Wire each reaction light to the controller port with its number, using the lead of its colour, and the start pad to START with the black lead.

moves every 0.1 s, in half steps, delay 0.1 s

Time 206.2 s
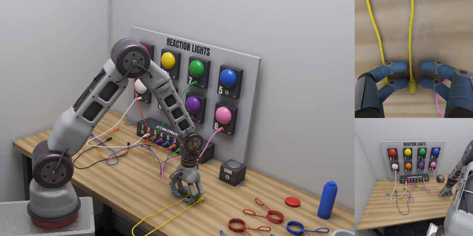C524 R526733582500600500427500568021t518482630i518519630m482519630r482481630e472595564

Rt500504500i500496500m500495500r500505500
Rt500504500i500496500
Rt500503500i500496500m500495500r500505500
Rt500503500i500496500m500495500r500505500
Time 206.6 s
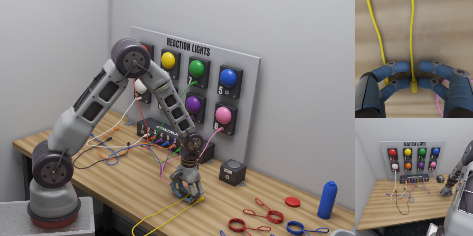C524 R527733582501600500427500568013t518486630i518515630m482514630r482486630e472595564

Ri500496501
Rt500503501i500496501m500501500r500499500
Rt500503501i500496501r500499500
Rt500504500i500496500
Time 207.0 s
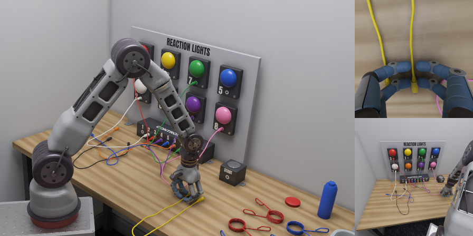C524 R527733582501600500427500568005t518489630i518510630m482514630r482487631e472595564

Rt500503500i500496500
Rt500503500i500496500
Rt500503500i500496500
Rt500503500i500496500
Rt500504500i500495500
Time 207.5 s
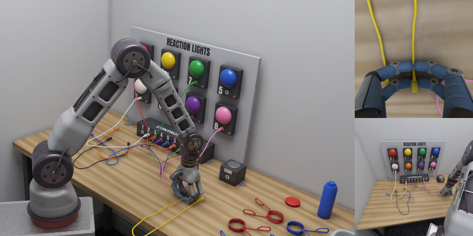C524 R527733582501600500427500568000t518492630i518508630m482514630r482487630e472595564

Rt500504497i500492496m500492496r500508496
Rt500512491i500480486m500480488r500520487
Rt500519484i500471475m500471478r500529477
Rt500520483i500470473m500471477r500529476
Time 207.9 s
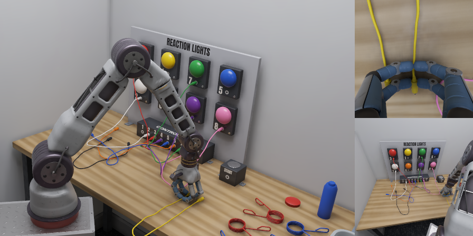C524 R527733582500600500427500568000t518493630i518507630m482512629r482489629e472595564

R496488499t500519484i500471474r500529477
R489462498t500519485i500471475
R472440505498500499500m500471478
R451430518497498498500i500473476
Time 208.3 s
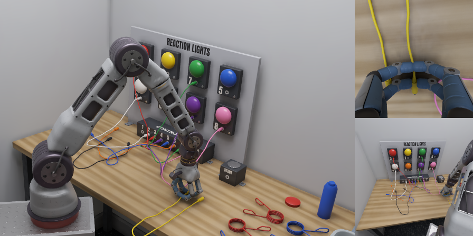C524 R525728582501600500427500568000t518495628i518504628m482511628r482490628e467591563

R432438536498498496500
R419454547498500496500
R412466554495500497500
R411468555495498497500
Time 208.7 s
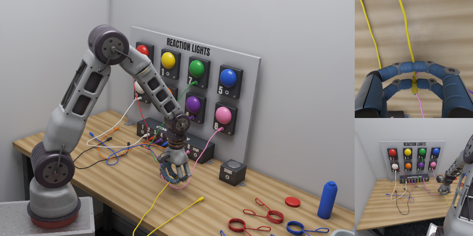C524 R510717590504600498426504568000t518495628i518504628m482511628r482490628e449583563

R411470558497498498500
R413474559497498498500
R414478562497498498500
R416480566498498496500
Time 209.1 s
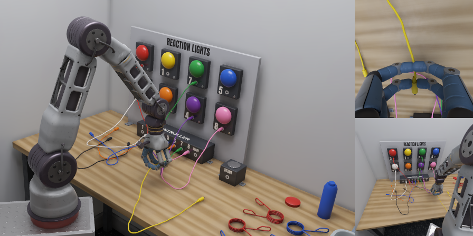C524 R492711602507600494426509566000t518495628i518504628m482511628r482490628e436580564

R418486570498500496500
R418492573497500498500
R419496575497498498500
R423498576497498498500
